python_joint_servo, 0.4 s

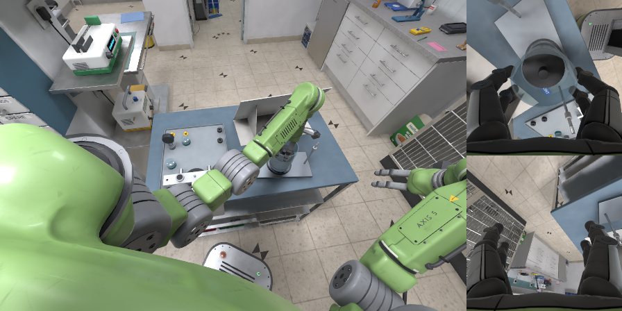R joints 20 -26 84 77 125 142 14, 493 -351 281, 41 -15 -90, 3 99 -15, 126, tips 18 -74 147, 18 74 147, -18 74 147, -18 -74 147. L joints -21 24 45 42 123 144 140, 581 7 162, -1 1 -100, -100 8 1, 91, tips 19 54 147, 18 -53 147, -18 -53 148, -18 53 147. Torso joints 788. Base. Head 24 57. Camera 98 27 771, 49 22 -84, 41 -91 0
right.servo_j([0.358, -0.449, 1.467, 1.350, 2.182, 2.470, 0.252])
right.gripper.move(0.126)
right.move_thumb(0.018, -0.074, 0.147)
right.move_index(0.018, 0.074, 0.147)
right.move_middle(-0.018, 0.074, 0.147)
right.move_ring(-0.018, -0.074, 0.147)
left.servo_j([-0.367, 0.410, 0.789, 0.726, 2.144, 2.507, 2.437])
left.gripper.move(0.091)
left.move_thumb(0.019, 0.054, 0.147)
left.move_index(0.018, -0.053, 0.147)
left.move_middle(-0.018, -0.053, 0.148)
left.move_ring(-0.018, 0.053, 0.147)
torso.move(0.788)
base.move(0.000, 0.000, 0.000)
head.move(0.426, 0.998)

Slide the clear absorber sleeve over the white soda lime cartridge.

left.servo_j([-0.367, 0.408, 0.770, 0.739, 2.157, 2.489, 2.451])
left.gripper.move(0.076)
left.move_thumb(0.018, 0.039, 0.147)
left.move_index(0.018, -0.028, 0.147)
left.move_middle(-0.018, -0.030, 0.147)
left.move_ring(-0.018, 0.028, 0.147)
